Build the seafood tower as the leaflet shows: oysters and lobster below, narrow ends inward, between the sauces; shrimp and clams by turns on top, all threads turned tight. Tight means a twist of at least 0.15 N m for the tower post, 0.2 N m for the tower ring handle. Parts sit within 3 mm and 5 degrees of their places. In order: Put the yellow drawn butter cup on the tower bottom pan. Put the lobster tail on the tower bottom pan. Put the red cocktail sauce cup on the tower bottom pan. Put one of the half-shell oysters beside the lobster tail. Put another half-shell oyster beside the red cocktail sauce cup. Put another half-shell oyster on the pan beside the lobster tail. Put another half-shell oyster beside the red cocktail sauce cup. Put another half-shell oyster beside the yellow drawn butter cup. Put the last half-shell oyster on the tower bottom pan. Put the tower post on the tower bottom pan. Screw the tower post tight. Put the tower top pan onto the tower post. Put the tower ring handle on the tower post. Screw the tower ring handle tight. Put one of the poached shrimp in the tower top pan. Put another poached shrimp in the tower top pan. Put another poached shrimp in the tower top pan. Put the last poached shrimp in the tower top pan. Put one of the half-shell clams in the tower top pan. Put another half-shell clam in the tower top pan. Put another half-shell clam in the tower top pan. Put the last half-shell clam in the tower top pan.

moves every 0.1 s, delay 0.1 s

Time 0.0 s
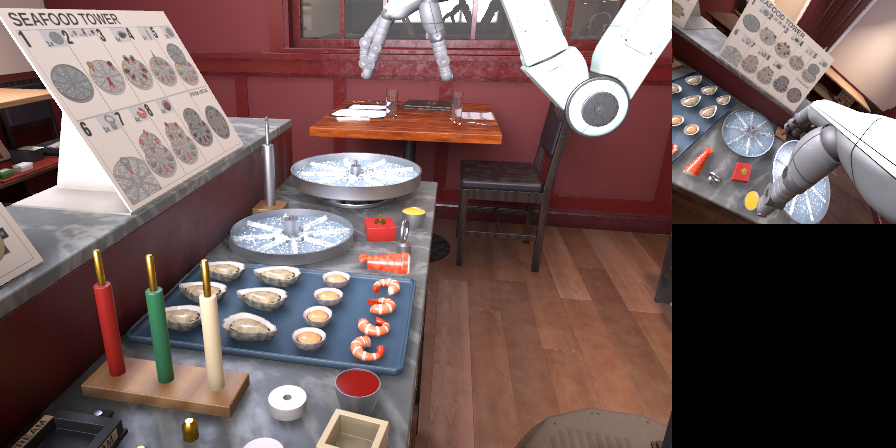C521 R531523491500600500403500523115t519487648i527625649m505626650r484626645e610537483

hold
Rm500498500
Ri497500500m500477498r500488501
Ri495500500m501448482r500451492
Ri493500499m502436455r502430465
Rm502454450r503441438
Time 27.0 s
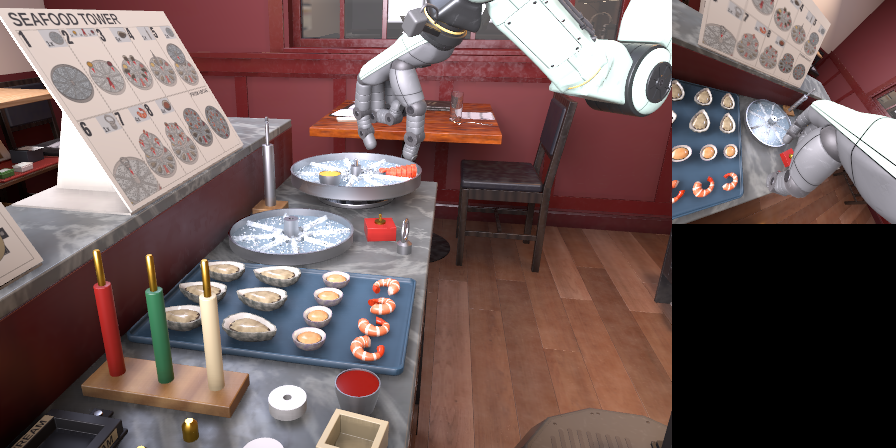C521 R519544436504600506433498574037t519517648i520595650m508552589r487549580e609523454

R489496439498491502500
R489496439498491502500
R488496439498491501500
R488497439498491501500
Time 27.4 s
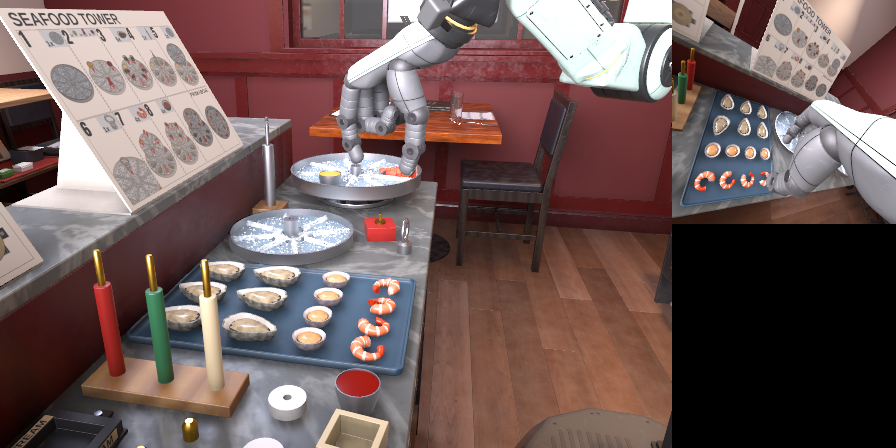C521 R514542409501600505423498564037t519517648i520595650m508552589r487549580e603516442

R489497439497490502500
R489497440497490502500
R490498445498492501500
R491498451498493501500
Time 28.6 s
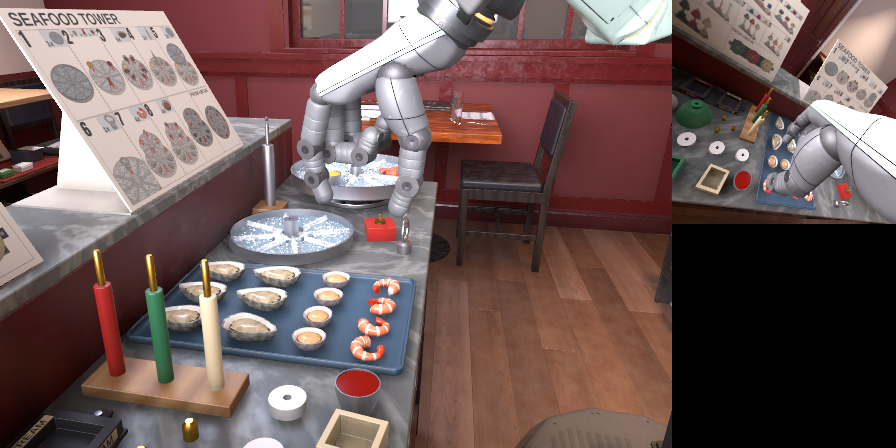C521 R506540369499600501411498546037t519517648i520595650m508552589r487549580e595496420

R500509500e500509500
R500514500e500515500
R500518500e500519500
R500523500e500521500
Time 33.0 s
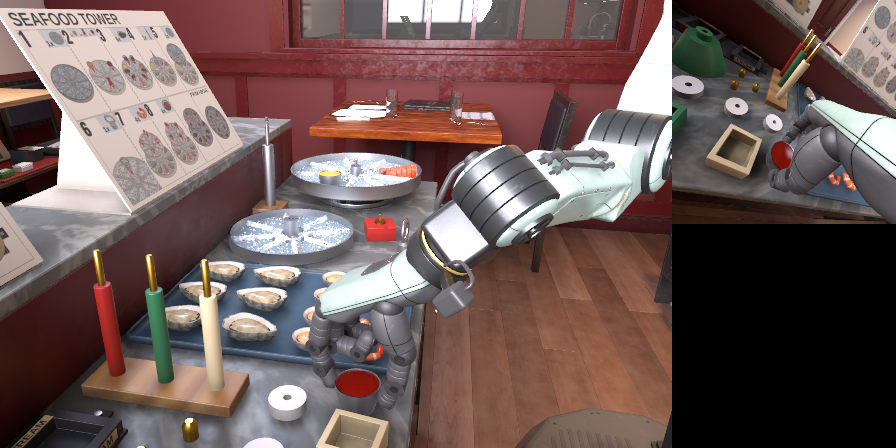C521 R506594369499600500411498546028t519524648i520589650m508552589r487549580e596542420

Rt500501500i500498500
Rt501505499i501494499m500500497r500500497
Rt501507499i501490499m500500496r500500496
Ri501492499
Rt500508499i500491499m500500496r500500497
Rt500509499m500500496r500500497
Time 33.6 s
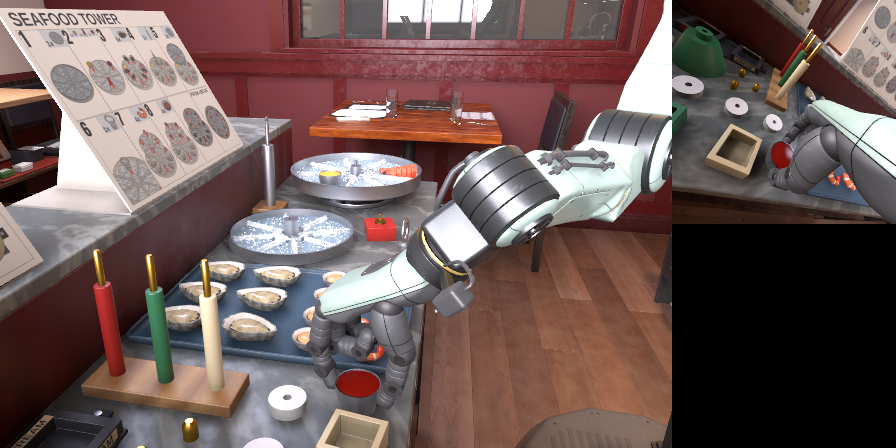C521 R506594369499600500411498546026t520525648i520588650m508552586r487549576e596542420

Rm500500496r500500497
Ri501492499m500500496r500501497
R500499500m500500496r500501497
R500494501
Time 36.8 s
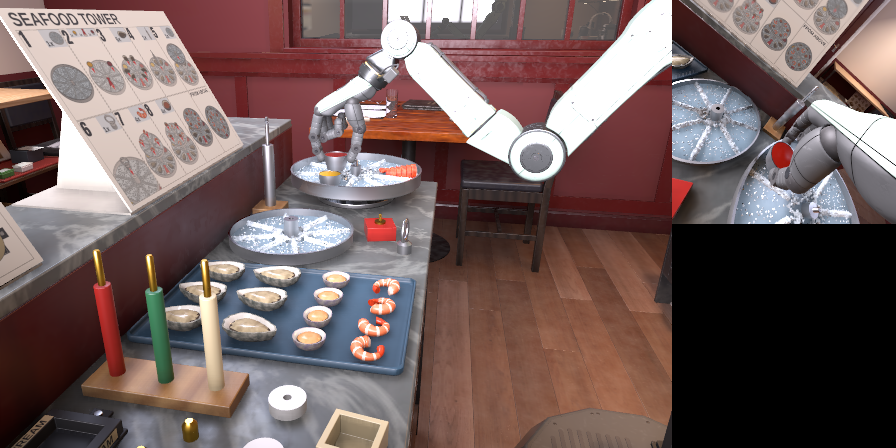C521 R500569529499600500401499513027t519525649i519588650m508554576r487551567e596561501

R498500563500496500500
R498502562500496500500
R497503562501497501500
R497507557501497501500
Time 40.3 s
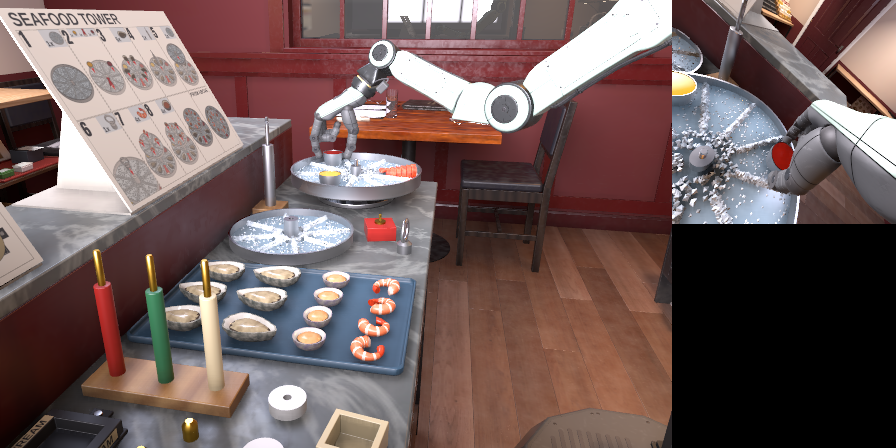C521 R498581579498600500400498503032t519521649i519592650m508552588r487549578e592544529

R500493500r500500501
R500484499500499500500t500499500m500500501
R500474497500497500500
R499468492500494500500
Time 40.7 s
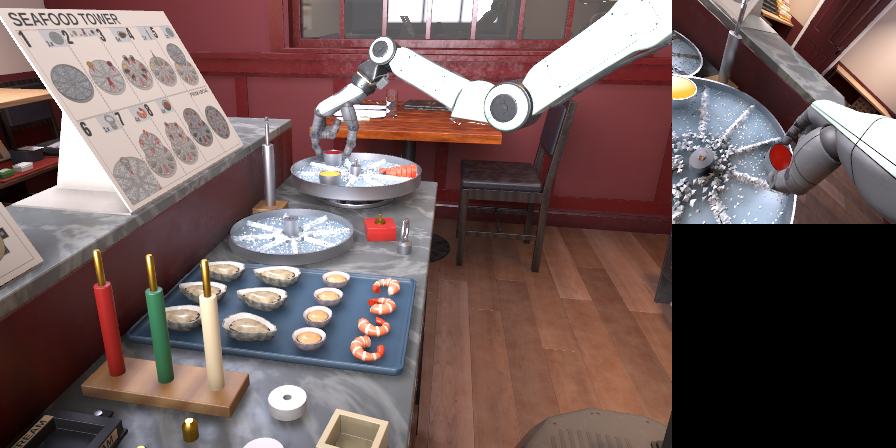C521 R498577579498600500400498502032t519521649i519592650m508552589r487549580e592544529

R498470481501491499500
R496476469501489499500
R494483455501486500500
R493489446502484500500
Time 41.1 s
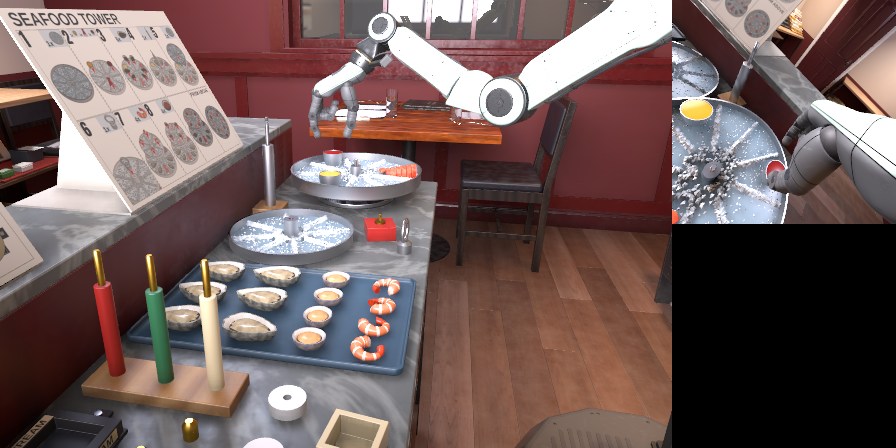C521 R497565571498600501401498490033t519520649i519592650m508552590r487549580e589541529

R492495441502483500500
R492501439501483500500
R493505439501483501500
R493507439501483501500
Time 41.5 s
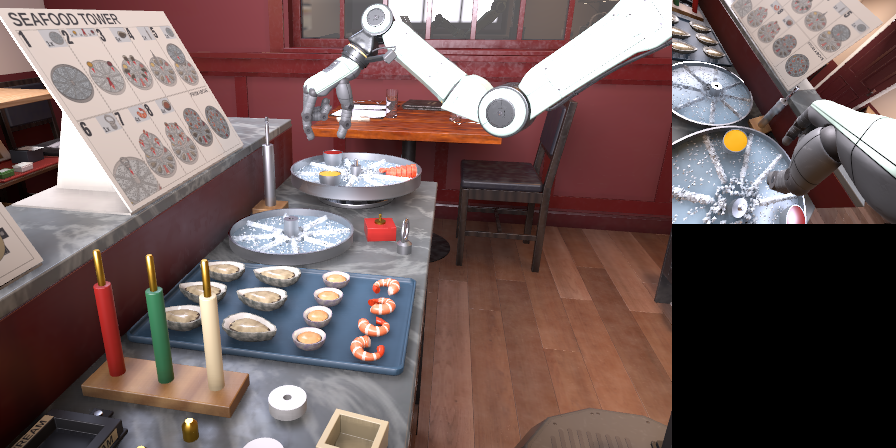C521 R493562547497600504406498465033t519520649i519592650m508552590r487549580e586545519

R492508440501484501500
R493510440501484500500
R493511441501483501500
R493512441501483501500
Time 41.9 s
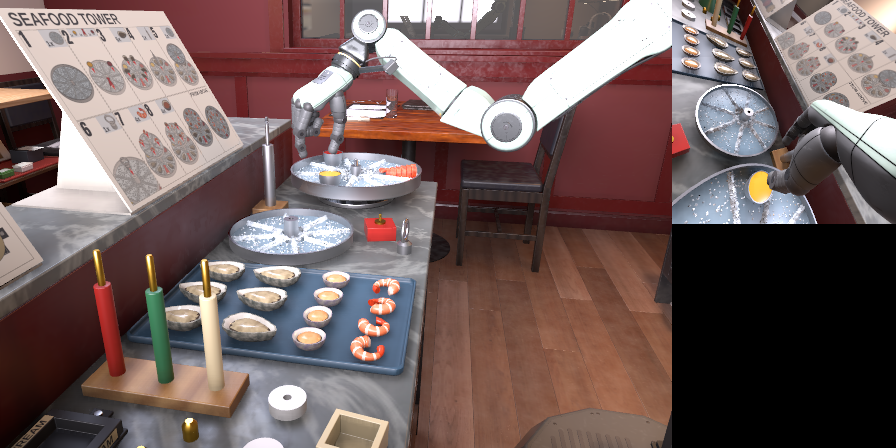C521 R490566520494600505418498443033t519520649i519592650m508552590r487549580e584550508

R493513441501483501500
R493514441501483502500
R493514442500484502500
R493515443500484502500
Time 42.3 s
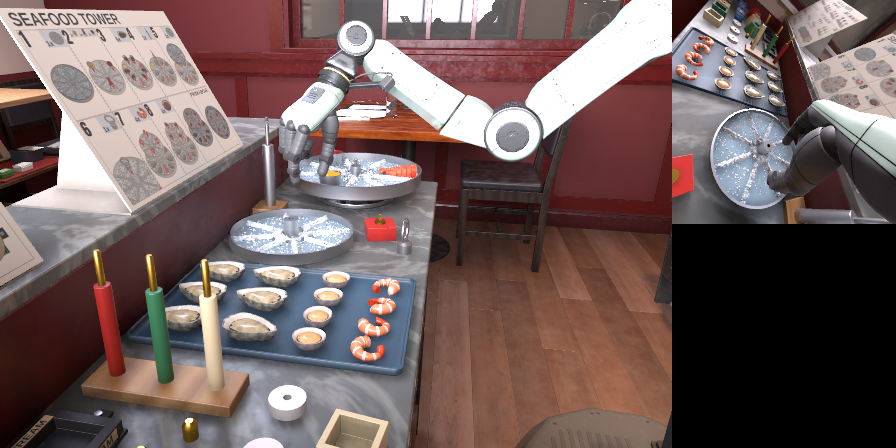C521 R487571494491599506436499423033t519520649i519592650m508552590r487549580e582551497

R493515443501483502500
R493515442501483502500
R493515443500484502500
R494516444500484502500
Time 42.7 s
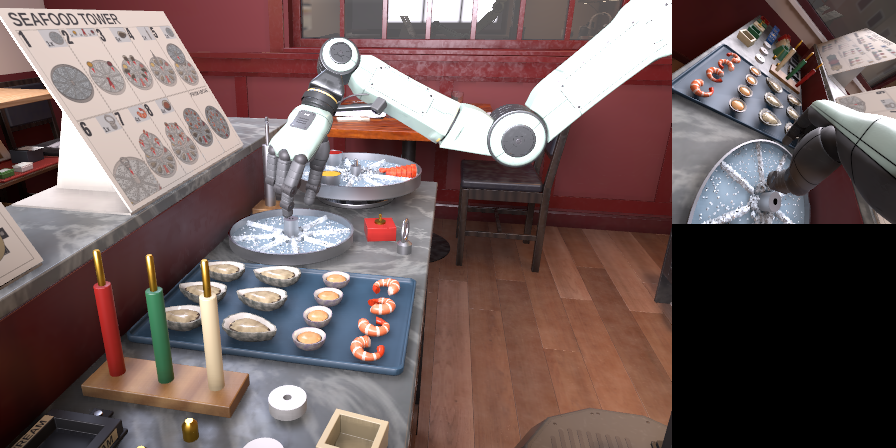C521 R483578468487599505457499410033t519520649i519592650m508552590r487549580e579551486

R494516448500485502500
R494514454500487502500
R496510467499490502500
R498506480499494502500
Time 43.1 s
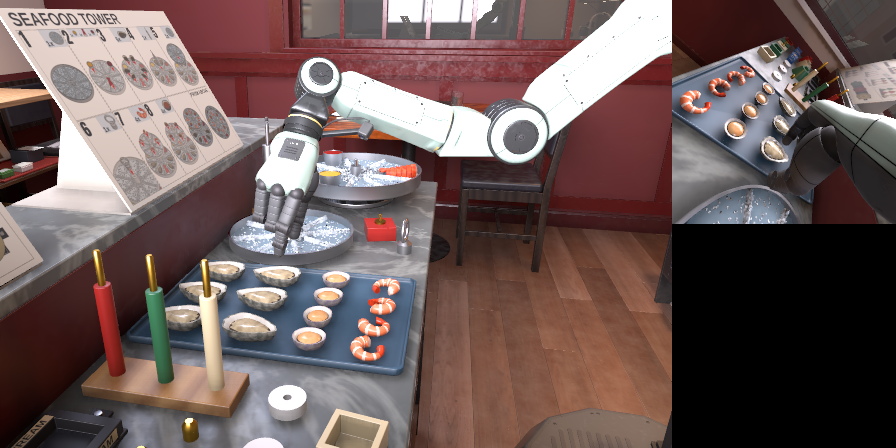C521 R480585445484599503479499402033t519520649i519592650m508552590r487549580e575546476

R499503492
hold
hold
hold
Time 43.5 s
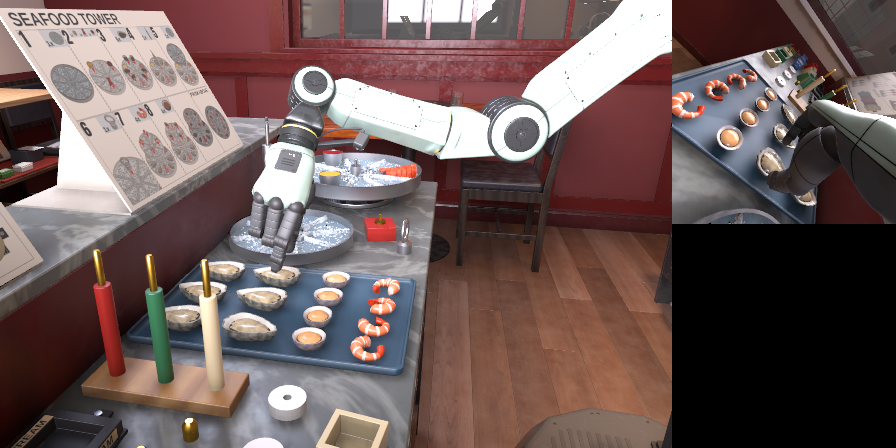C521 R480587439482598501484498401033t519520649i519592650m508552590r487549580e574545474

hold
R500504501
R501509502
R501514502
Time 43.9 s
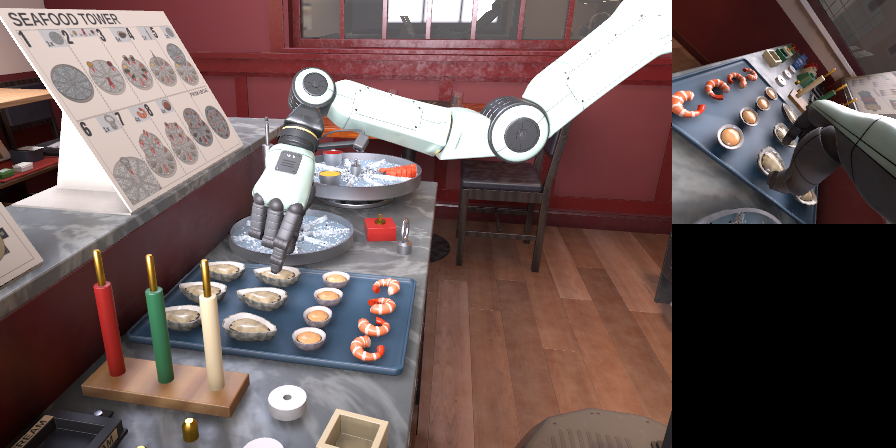C521 R480588440482598501484498401033t519520649i519592650m508552590r487549580e574546474

R500516501
R500513500
R500507500
R500503500
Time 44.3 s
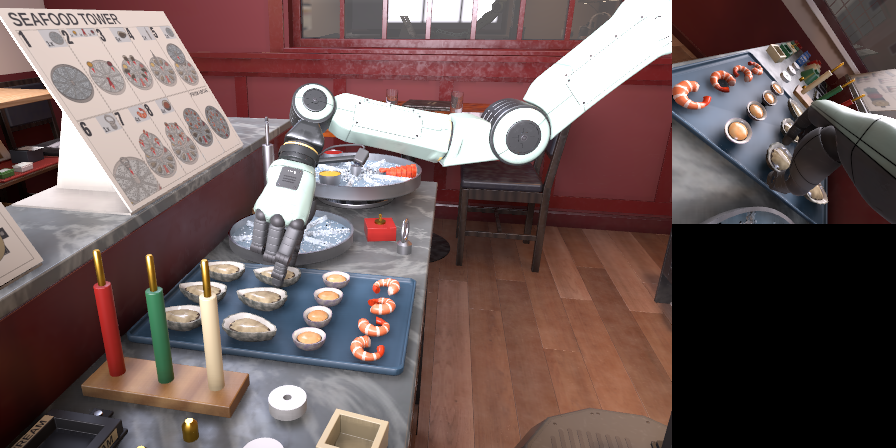C521 R480594440482598501484498401033t519520649i519592650m508552590r487549580e575547475

hold
hold
Rt500502500i500497500
Rt500505500i500494500
Rt500505500
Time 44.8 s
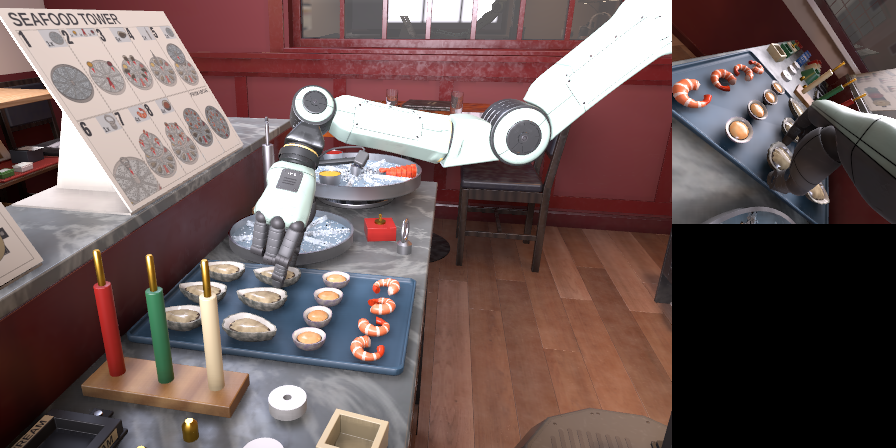C521 R480595440482598501484498401031t519521649i519591650m508552590r487549580e575547475

Rt500505500i500494500
Rt500501500i500497500
Rt500505499i501494499m500500498r500500498
Rt500506499i501493499m500499496r500500496
Rt500508499i501492499
Rm500500496r500500496
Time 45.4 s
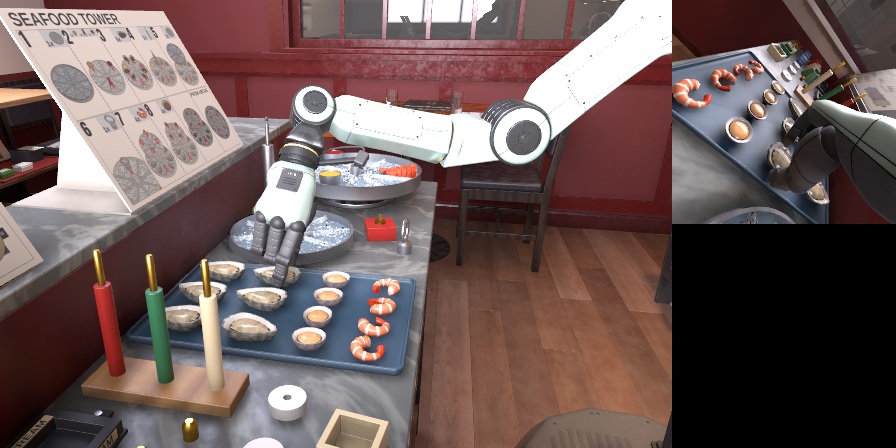C521 R480595440482598501484498401026t519524649i520587650m508552588r487549578e575547475

Rt501508499m500500496r500500497
Rm500500496r500500497
R500498500t501507499m500500496r500501497
R500492500
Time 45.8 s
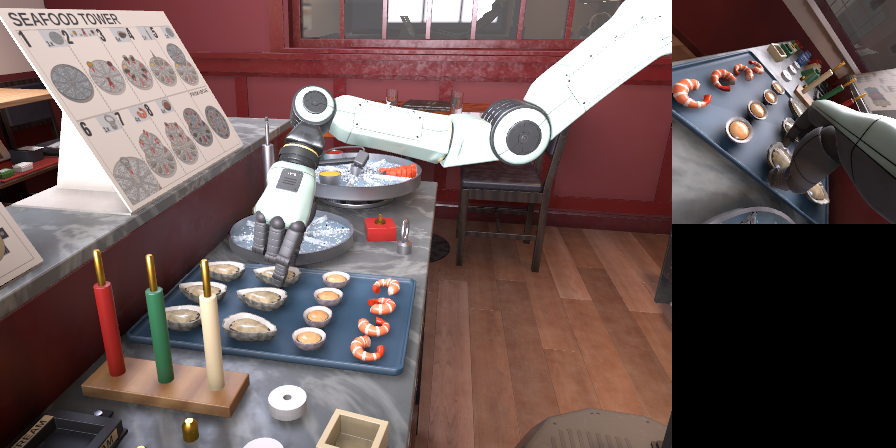C521 R480595440482598501484498401026t519524649i520586650m508551582r487549573e575547475

R501485501m500501497r500501497
R504478507500502500500
R508474516500504499500
R516474529500506499500
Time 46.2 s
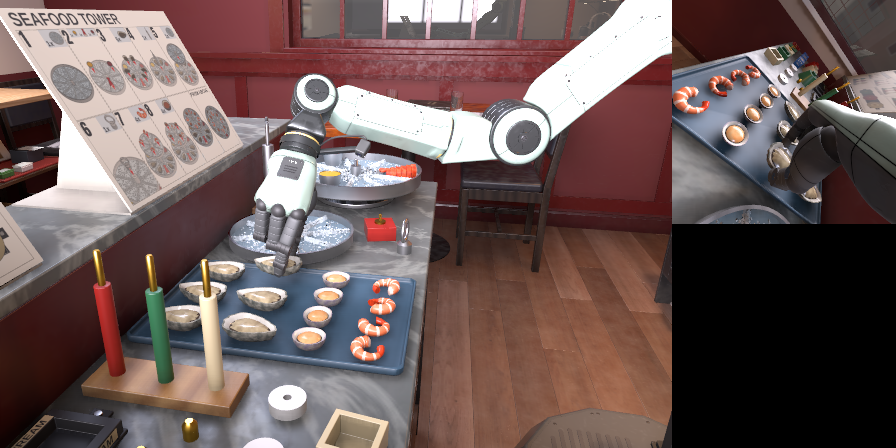C521 R480588441482598501483498402026t520524649i519586650m508552579r487550570e575547475

R522476540500508500500
R526480548500508500500
R528484552500508499500
R529489553500508499500
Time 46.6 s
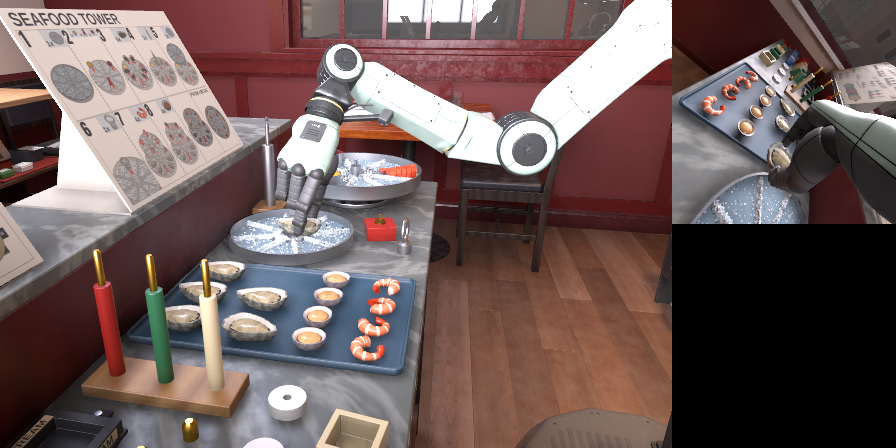C521 R489578457482598503472498404026t520524649i519586650m508552578r487550570e582554482

R529492553500509499500
R529493554500509498500
R530494554501508499500
R530496554501508499500
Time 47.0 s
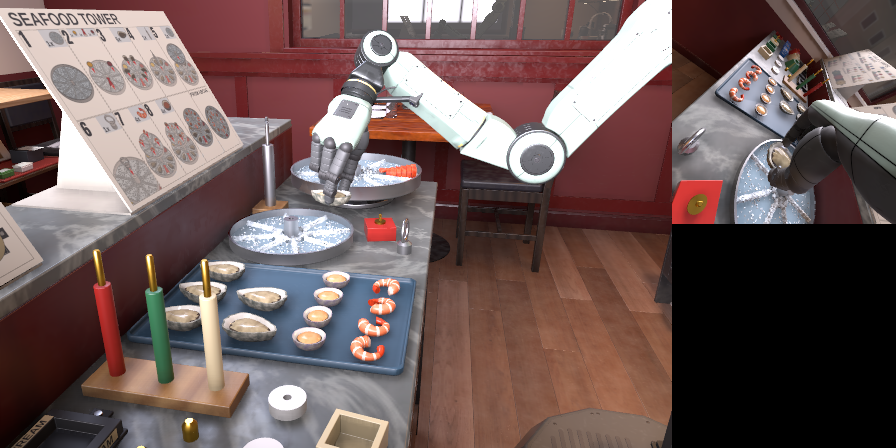C521 R502573481483598505460497408026t520524649i519586650m508552578r487550570e592560491

R529498554500509499500
R529500555500509499500
R530501555500509499500
R530502554500508499500
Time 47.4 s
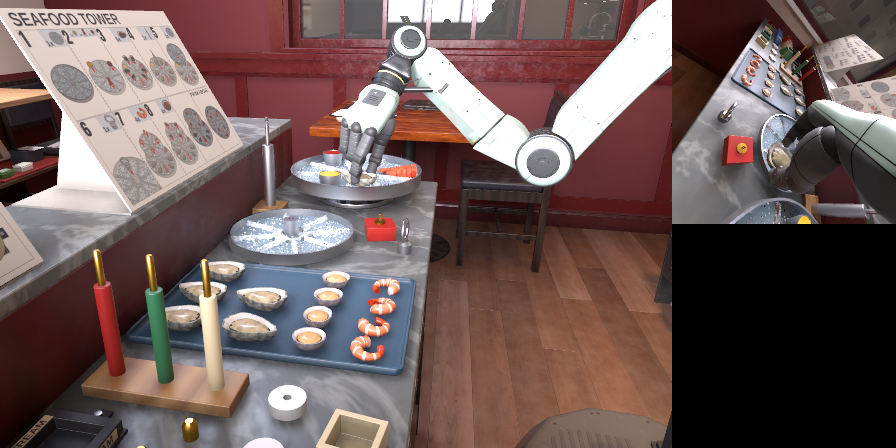C521 R515572504483598507448497414026t520524649i519586650m508552578r487550570e601564500

R529503554501508499500
R526506550501508499500
R523508543500507499500
R516509529500505499500
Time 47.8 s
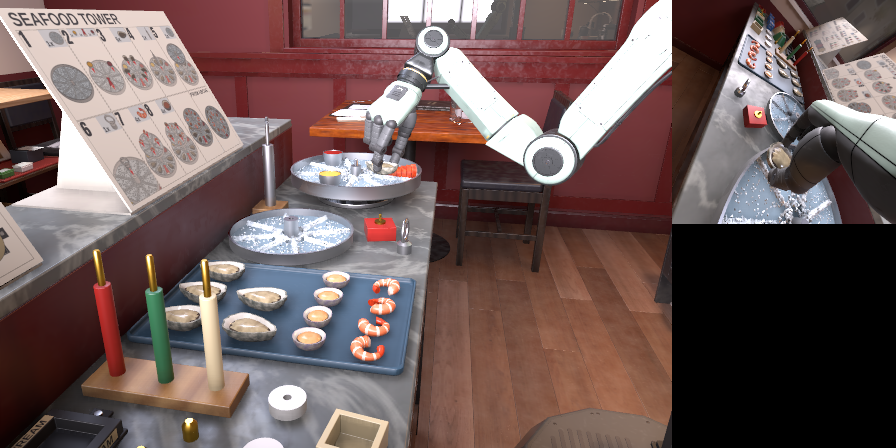C521 R528573527484598509438497422026t520524649i519586650m508552578r487550570e609566508

R509508516501503499500
R503505506
R501502502
hold
